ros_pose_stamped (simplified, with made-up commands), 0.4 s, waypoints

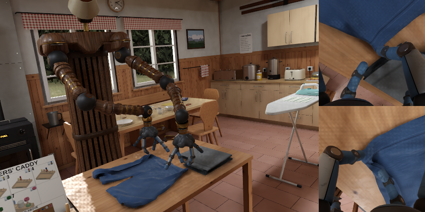R 452 197 863, 1 -1 -100, 37 -93 1, 50, tips 0 -35 179, 146 0 158, 0 35 179, -146 0 158. L 787 233 874, 0 0 -100, -100 -8 0, 36, tips 0 28 179, 146 0 157, 0 -28 179, -146 0 158. Base. Camera 1796 -564 1481, -82 53 -20, 56 82 -10
right_pose: {position: {x: 0.4516, y: 0.1970, z: 0.8633}, orientation: {x: 0.982, y: 0.191, z: 0.002, w: 0.003}}
right_gripper: {position: 0.0499}
right_thumb: {thumb_x: 0.0000, thumb_y: -0.0345, thumb_z: 0.1786}
right_index: {index_x: 0.1457, index_y: 0.0000, index_z: 0.1577}
right_middle: {middle_x: -0.0001, middle_y: 0.0350, middle_z: 0.1787}
right_ring: {ring_x: -0.1459, ring_y: 0.0000, ring_z: 0.1577}
left_pose: {position: {x: 0.7872, y: 0.2332, z: 0.8735}, orientation: {x: 0.733, y: -0.680, z: 0.003, w: 0.001}}
left_gripper: {position: 0.0356}
left_thumb: {thumb_x: 0.0000, thumb_y: 0.0277, thumb_z: 0.1788}
left_index: {index_x: 0.1460, index_y: 0.0000, index_z: 0.1573}
left_middle: {middle_x: -0.0001, middle_y: -0.0276, middle_z: 0.1793}
left_ring: {ring_x: -0.1460, ring_y: 0.0000, ring_z: 0.1575}
base: {forward: 0.0000, left: 0.0000, turn_left: 0.000}

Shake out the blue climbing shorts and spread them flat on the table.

right_pose: {position: {x: 0.4522, y: 0.1942, z: 0.8981}, orientation: {x: 0.982, y: 0.191, z: 0.002, w: 0.003}}
right_gripper: {position: 0.0498}
right_index: {index_x: 0.1458, index_y: 0.0000, index_z: 0.1576}
right_middle: {middle_x: -0.0001, middle_y: 0.0348, middle_z: 0.1787}
right_ring: {ring_x: -0.1452, ring_y: 0.0000, ring_z: 0.1580}
left_pose: {position: {x: 0.7871, y: 0.2415, z: 0.9078}, orientation: {x: 0.733, y: -0.680, z: -0.003, w: -0.002}}
left_gripper: {position: 0.0358}
left_thumb: {thumb_x: 0.0000, thumb_y: 0.0275, thumb_z: 0.1788}
left_index: {index_x: 0.1455, index_y: 0.0000, index_z: 0.1574}
left_middle: {middle_x: -0.0002, middle_y: -0.0282, middle_z: 0.1788}
left_ring: {ring_x: -0.1457, ring_y: 0.0000, ring_z: 0.1578}
